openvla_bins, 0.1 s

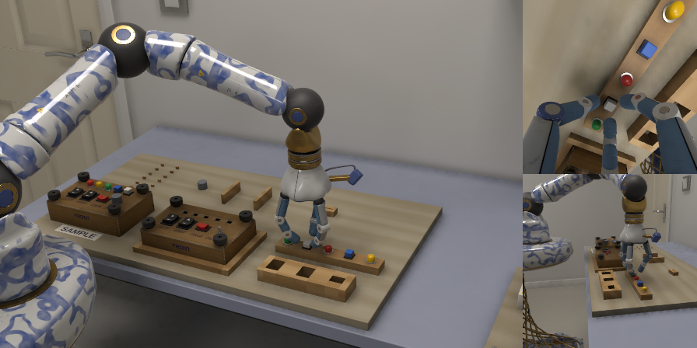R 87 115 1363, 7 90 43, -48 41 -78, 29, tips 0 -23 147, 20 11 147, -19 11 146. Base. Camera 766, -7 -90 -44

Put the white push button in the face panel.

127 129 128 128 128 128 53 128 128 128 128 128 128 128 128 128 128 128 128
